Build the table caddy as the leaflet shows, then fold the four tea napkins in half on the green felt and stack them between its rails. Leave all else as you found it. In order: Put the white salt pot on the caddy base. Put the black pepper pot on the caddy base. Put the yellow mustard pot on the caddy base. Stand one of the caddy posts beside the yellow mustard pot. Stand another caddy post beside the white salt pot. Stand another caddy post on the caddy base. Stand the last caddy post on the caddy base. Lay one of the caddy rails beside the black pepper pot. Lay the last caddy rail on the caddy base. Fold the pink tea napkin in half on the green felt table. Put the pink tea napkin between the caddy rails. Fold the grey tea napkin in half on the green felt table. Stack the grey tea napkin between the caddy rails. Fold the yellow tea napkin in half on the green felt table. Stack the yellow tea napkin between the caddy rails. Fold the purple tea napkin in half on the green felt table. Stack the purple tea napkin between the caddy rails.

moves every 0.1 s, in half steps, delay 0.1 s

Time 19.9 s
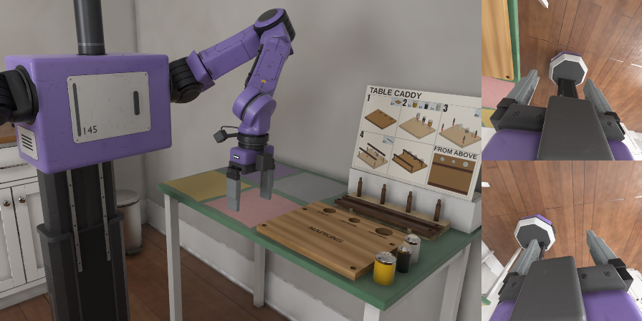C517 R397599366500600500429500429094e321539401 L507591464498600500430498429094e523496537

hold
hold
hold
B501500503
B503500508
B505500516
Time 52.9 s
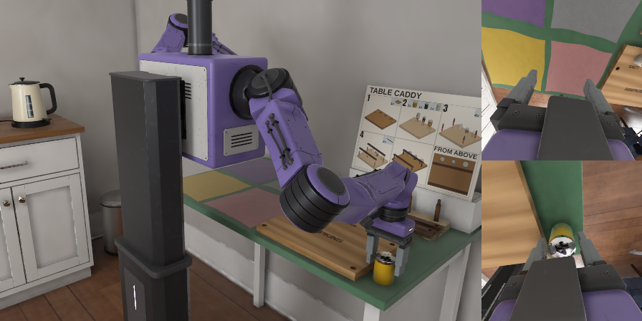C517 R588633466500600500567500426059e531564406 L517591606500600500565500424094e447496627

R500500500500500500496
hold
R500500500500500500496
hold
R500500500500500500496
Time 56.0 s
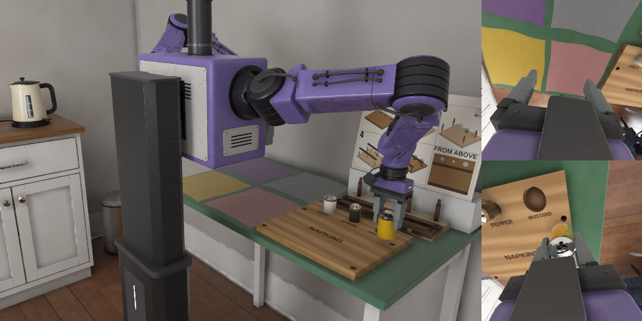C517 R600620501500600499566499425047e579521431 L517591606500600500565500424094e447496627

R524504585
R522508571
R517512555
R512516539
R507518526
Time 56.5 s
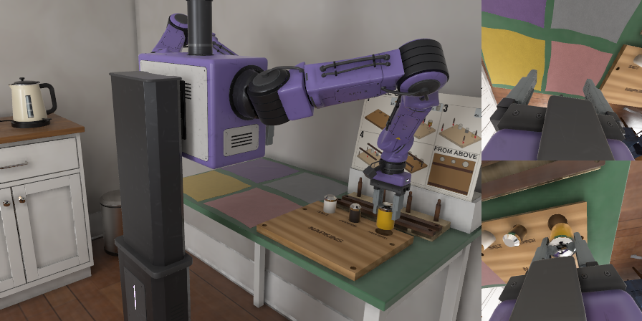C517 R605622517500600500567500425047e587514453 L517591606500600500566500424094e447496627

R505516514
R500512504
hold
hold
R500500500
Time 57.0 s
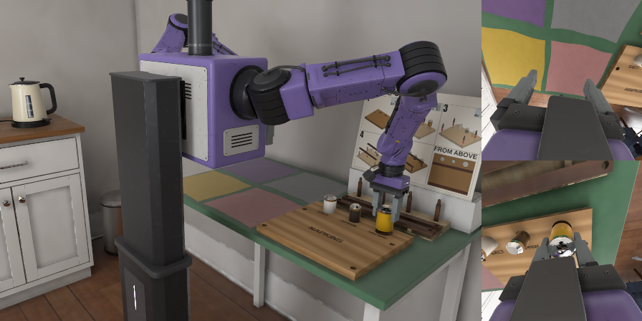C517 R606625519500600500567500425047e589515457 L517591606500600500565500424094e446496627

hold
hold
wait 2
R498500498
R498504498e502510498
R498508500
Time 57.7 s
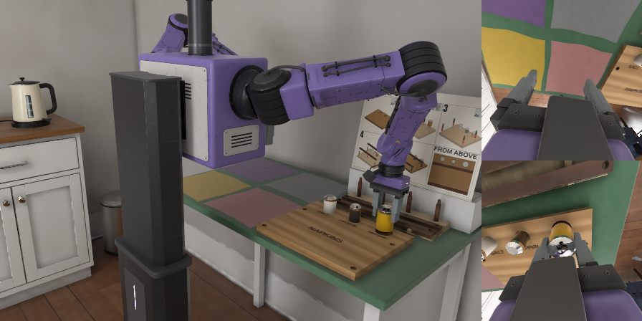C517 R606625519500600500567500425047e589515457 L517591606500600500566500424094e446496627

R500510500
R500510500
R500512500
R500512500
R500512500
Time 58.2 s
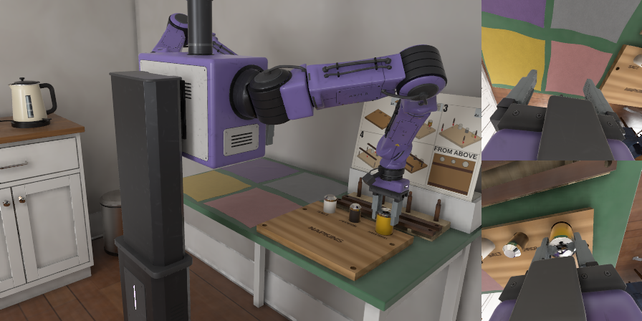C517 R605628519500600500567500425047e589517458 L517591606500600500566500424094e447496627

R500512500
R500512500
R500512500
R500512500
R498512500
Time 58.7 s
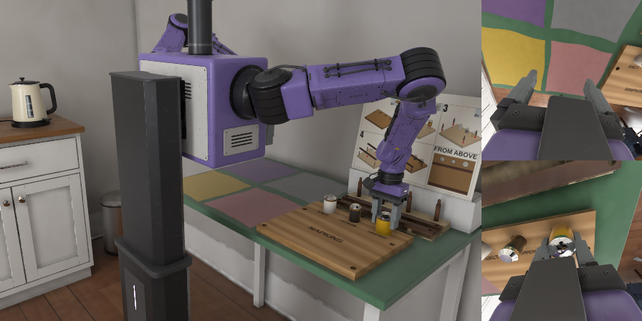C517 R606630519500600500567500425047e590518459 L517591606500600500565500424094e447496627

R498512500
R500510500
R500498500
hold
hold
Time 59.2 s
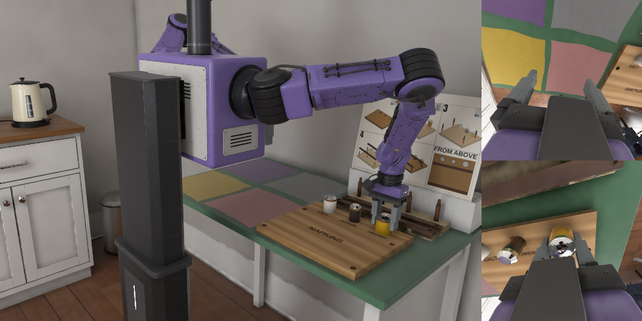C517 R605631519500600500567500425047e590519460 L517591606500600500565500424094e447496627

hold
hold
hold
R498502500
R500504500
R500508500
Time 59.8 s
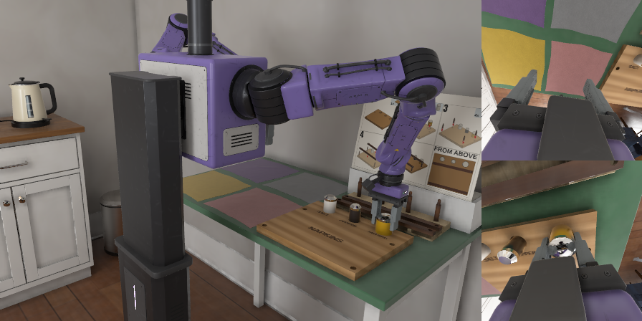C517 R605631519500600500567500425047e590519460 L517591606500600500566500424094e447496627

hold
hold
hold
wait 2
R500504500500500500521
R500506500
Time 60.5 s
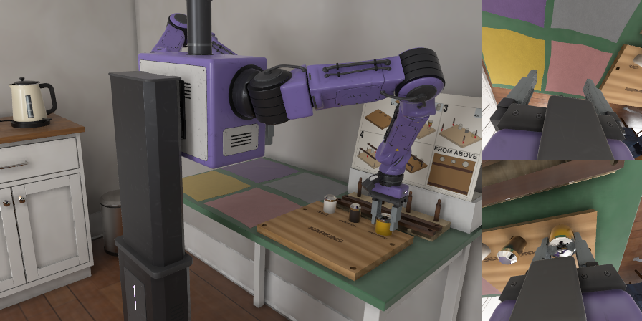C517 R605631519500600500567500425047e590519460 L517591606500600500565500424094e447496627

R500504500
hold
hold
hold
hold
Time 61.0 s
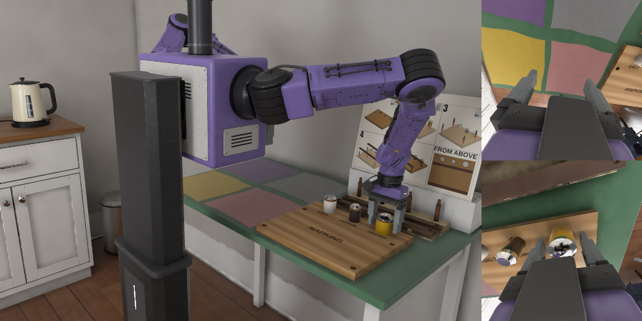C517 R605632519500600500567500425068e590519461 L517591606500600500566500424094e447496627

hold
R500492500
R500484500
R500472500
R500462500
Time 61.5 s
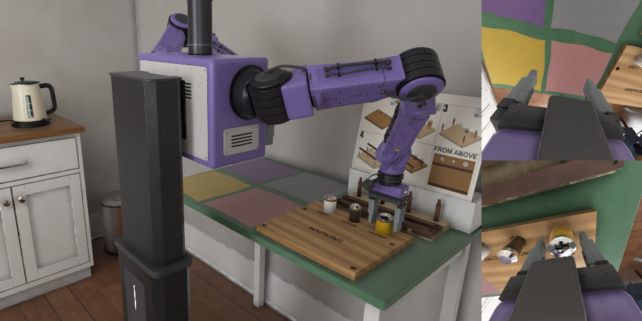C517 R605631519500600500567500425068e590518460 L517591606500600500566500424094e447496627

R504452500
R508446502500500500497
R518450505e493486482
R530458508502500498495
R547470514504500496500
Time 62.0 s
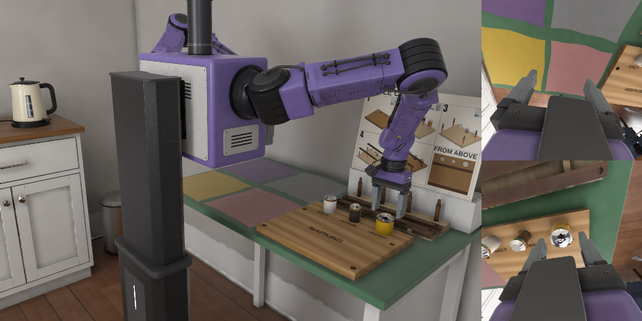C517 R607620520500600501567500426060e588514456 L517591606500600500566500424094e447496627

R561478519508500492496
R575488524507500490500
R585496526509500489496
R590502527509500489500e509522524
R592504527509500489496e509526526
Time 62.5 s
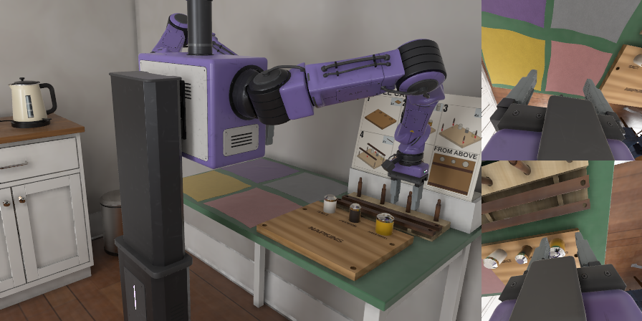C517 R622617524506600506567500425052e588514458 L517591606500600500565500424094e446496627

R590504527509500487500e510526530
R586506528509500487496e508526530
R575510526509500489500
R567516527508500492496
R555522527
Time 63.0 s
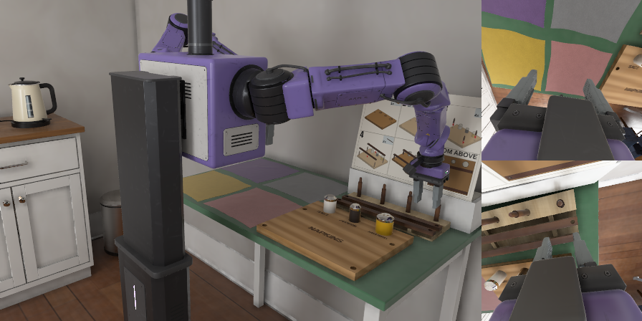C517 R640618530513598512567500426040e591520464 L517591606500600500566500424094e447496627

R546526528
R535530526
R529530525
R525530521
R523526519
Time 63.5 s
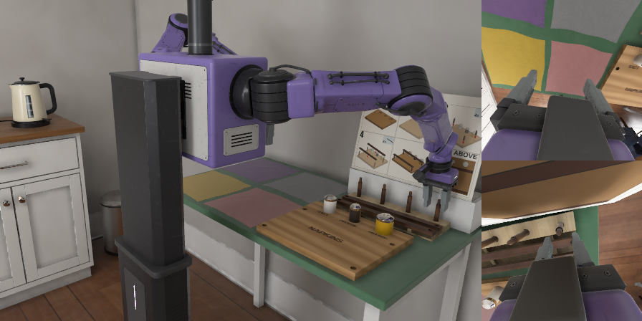C517 R650624536515598514567500426040e591528474 L517591606500600500565500424094e447496627

R519522515
R515516513
R509512510
R506508506
hold
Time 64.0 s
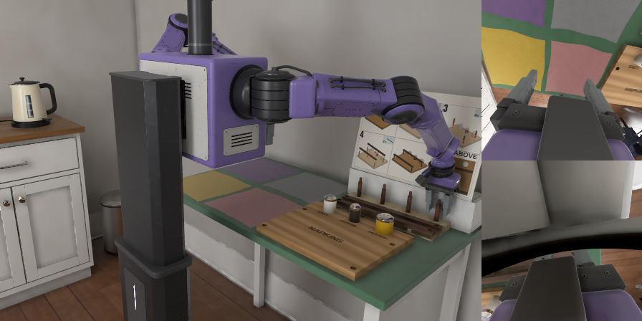C517 R653628539515598514567500426040e591534481 L517591606500600500565500424094e447496627

R502500502
hold
hold
R500500502500500498485
R498500502500500498460
hold
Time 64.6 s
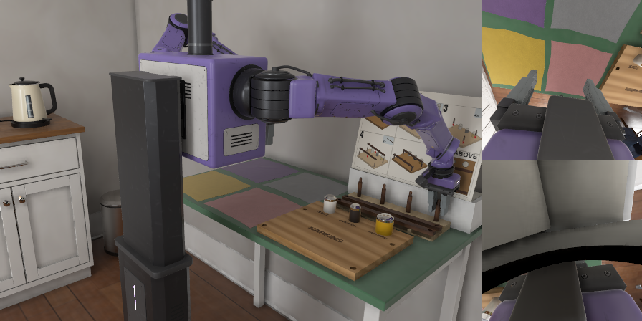C517 R653629540515598514567500426013e590535482 L517591606500600500566500424094e447496627

hold
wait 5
R500496500
R500492500
R500486500
R498480500
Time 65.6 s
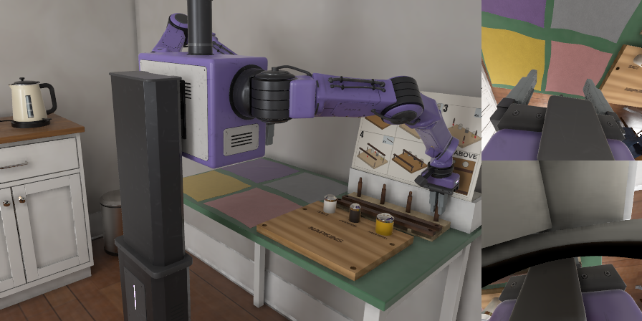C517 R653628540516598514567500426012e591534482 L517591606500600500566500424094e447496627

R498472498
R496464496
R487460491500500502500
R479460483e504468460
R466466472
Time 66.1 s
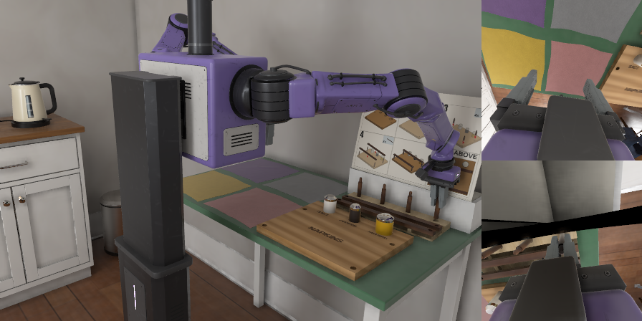C517 R653622539516598514567500426012e591529479 L517591606500600500566500424094e447496627

R456472462
R443480453
R435488449
R427496444
R425500442e484478419
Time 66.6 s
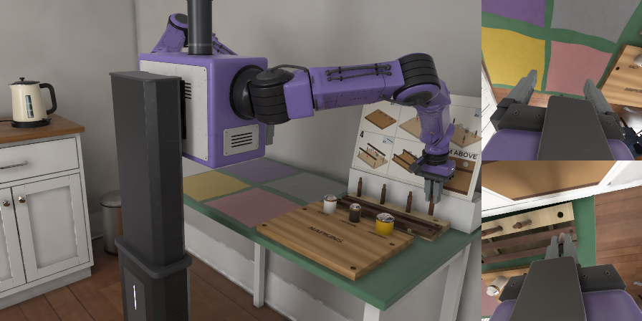C517 R643616531516598514567500426012e591520465 L517591606500600500565500424094e447496627

R423500438e482488417
R423500438
R423500438
R423502438
R423502438e463518410
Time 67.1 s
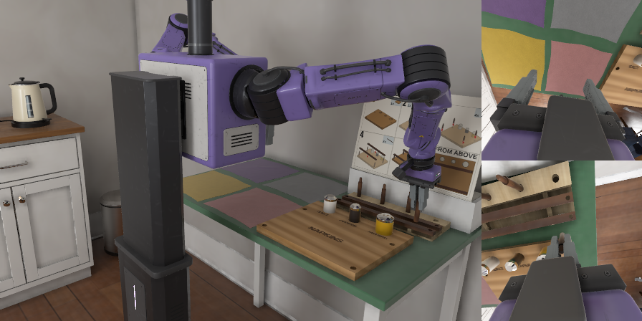C517 R627616518516598514567500426012e586517447 L517591606500600500566500424094e447496627

R423504440e457536404
R429506446
R437510451
R452516462
R462522472
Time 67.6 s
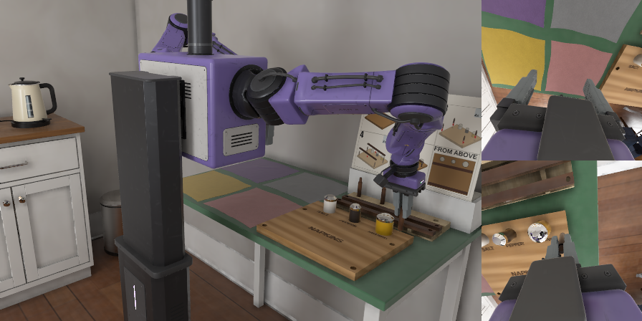C517 R611616505515598514567500426012e577525427 L517591606500600500565500424094e447496627

R477526483
R487526491
R496524494
R498518498
hold
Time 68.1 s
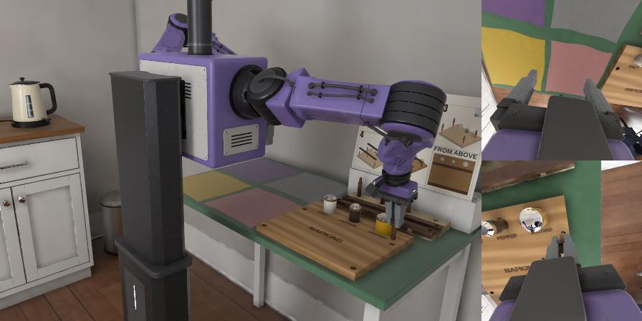C517 R606622501515598514567500426012e574530423 L517591606500600500566500424094e447496627

hold
R500502500
hold
hold
hold
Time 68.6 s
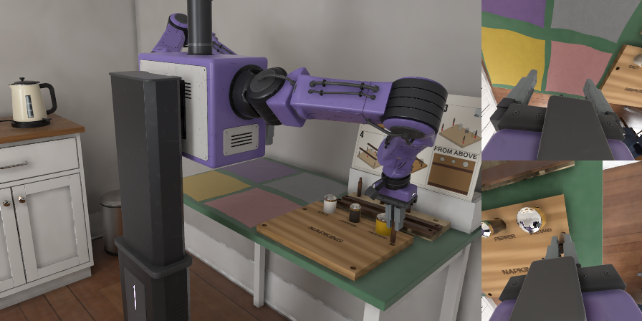C517 R606623501515598514567500426012e575529424 L517591606500600500565500424094e447496627

hold
R498500498
R498502498
R498504498
R500504498
R500506498
R500506500
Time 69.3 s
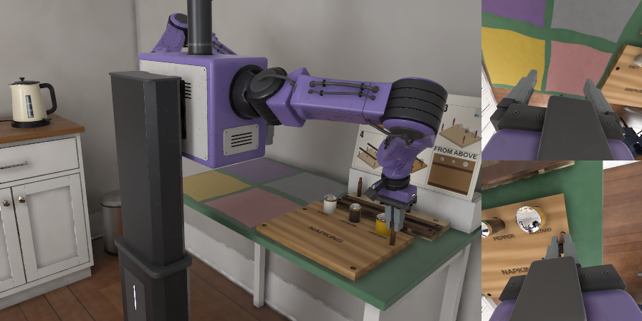C517 R606624501515598514567500426012e575529423 L517591606500600500565500424094e447496627

R500508500
R500506500
R500508500
R500510500
R500510500
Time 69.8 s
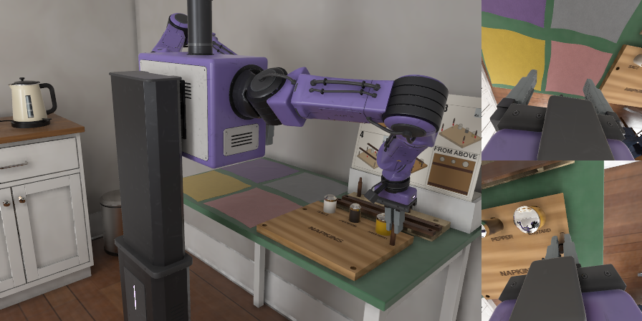C517 R606625501515598514567500426012e575528424 L517591606500600500566500424094e447496627

R500510500
R500508500
R500510500
R500510500
R500510500
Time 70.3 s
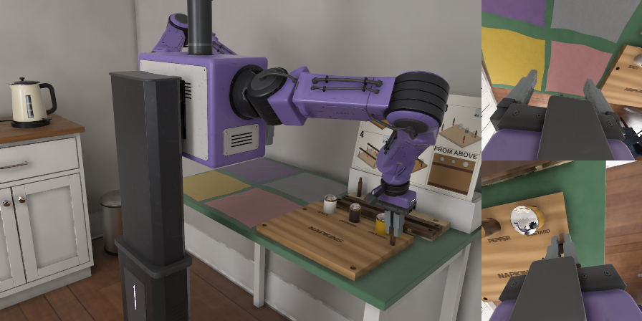C517 R606627501515598514567500426012e577527426 L517591606500600500565500424094e447496627

R500510500
R500510500
R500500500
hold
hold
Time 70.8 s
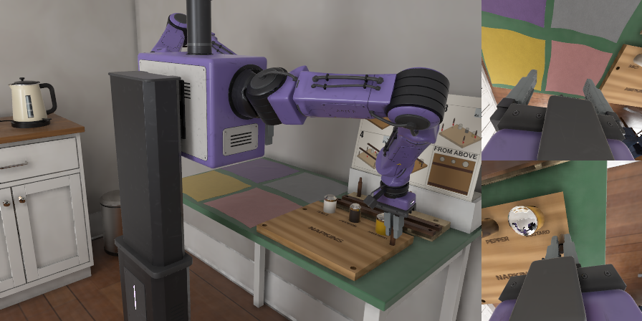C517 R606629501516598514567500426012e578526428 L517591606500600500565500424094e447496627

hold
hold
hold
hold
R500506500
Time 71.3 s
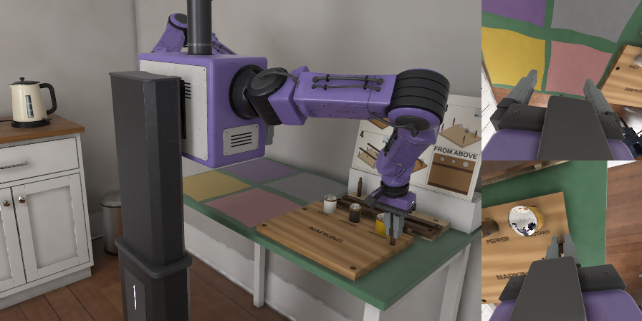C517 R606629501515598514567500426012e578526428 L517591606500600500566500424094e447496627

R500512500
R500516500
R500518500500500500500
R500520498
hold
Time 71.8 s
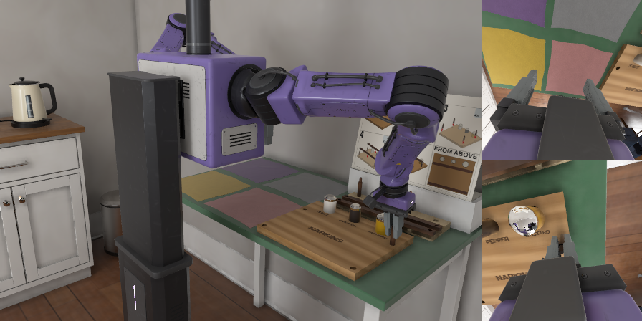C517 R606629501516598514567499426012e578525429 L517591606501600500565500424094e447496627

hold
hold
hold
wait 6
R502510500500500502500
R502516498
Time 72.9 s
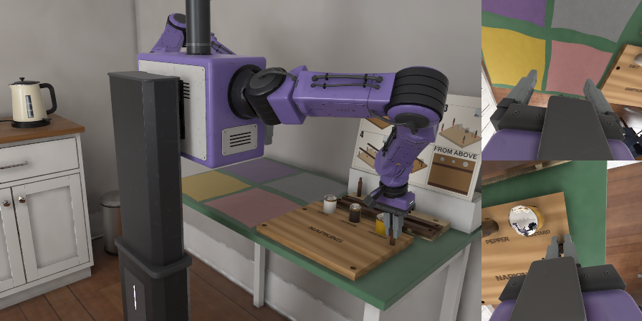C517 R605629501516598514567499426012e578526429 L517591606500600500565500424094e447496627

R500518498
hold
hold
hold
hold
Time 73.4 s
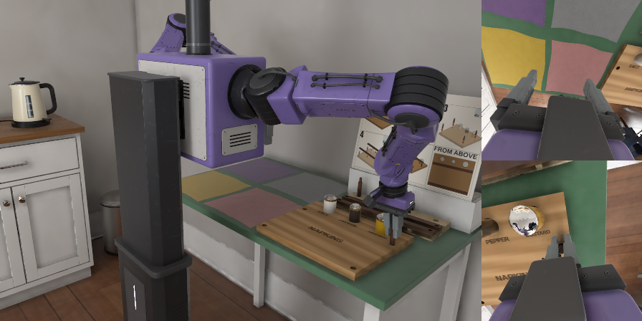C517 R605629501517598514567499426012e578525429 L517591606501600500566500424094e447496627

R502514498
R502512498
R502508498
R500506498
R500504498
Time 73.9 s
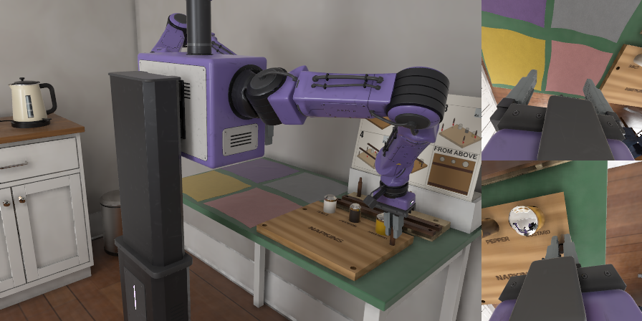C517 R606629501516598514567500426012e578526428 L517591606500600500566500424094e447496627

R500502498
hold
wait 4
R500500498
hold
R500498498
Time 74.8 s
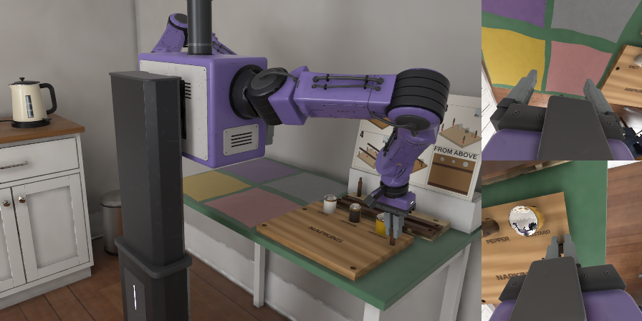C517 R606629501516598514567500426012e578526428 L517591606500600500566500424094e447496627

hold
R500496500
hold
hold
R500500500
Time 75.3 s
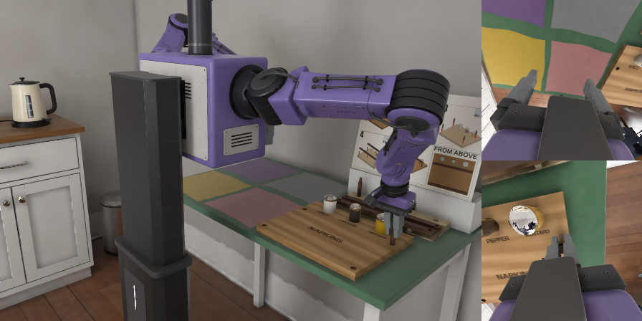C517 R606628501516598514567500426012e577526427 L517591606500600500565500424094e447496627

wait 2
R500504500
R500512500
R500518500
R500520500
R500524500
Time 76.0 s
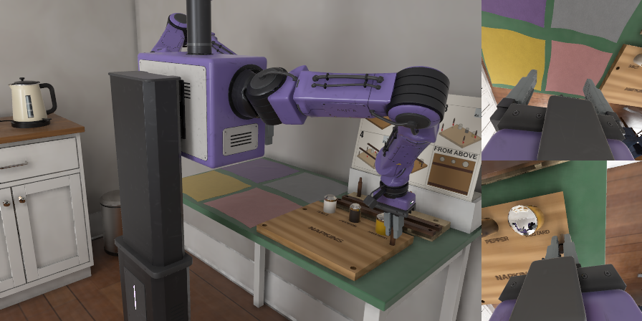C517 R605629501516598514567499426012e578525428 L517591606500600500565500424094e447496627

R502526500
R502528498
R502530498
hold
hold
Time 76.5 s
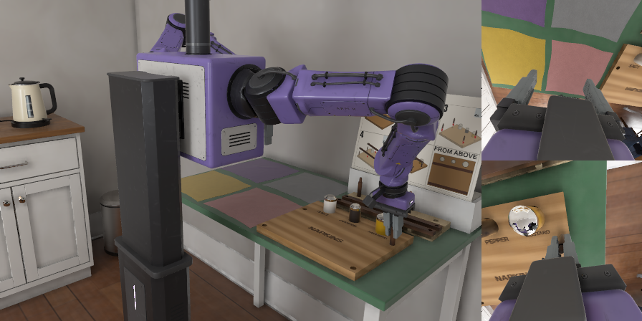C517 R605629501517598513567498426012e579525430 L516591606501600500565500424094e447496627

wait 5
R502528496
hold
hold
hold
hold
R504512498500500502500
R502516498500500504500
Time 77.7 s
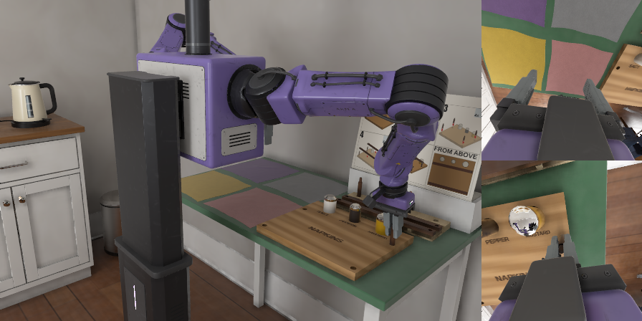C517 R606629501517598514567499426012e579525429 L516591606501600500566500424094e447496627

R500514496
R500510496
R500504496
R500500498
R500498498
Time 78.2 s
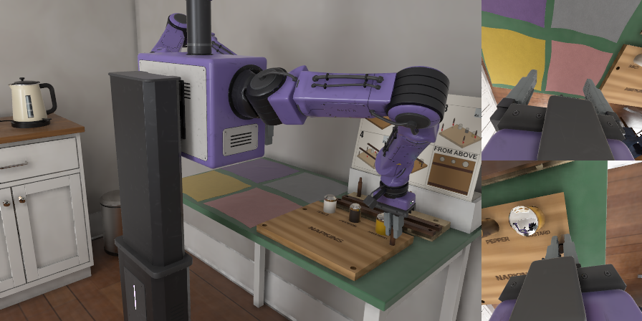C517 R606629501516598514567500426012e578526428 L517591606500600500566500424094e446496627

hold
R498496498
hold
hold
hold
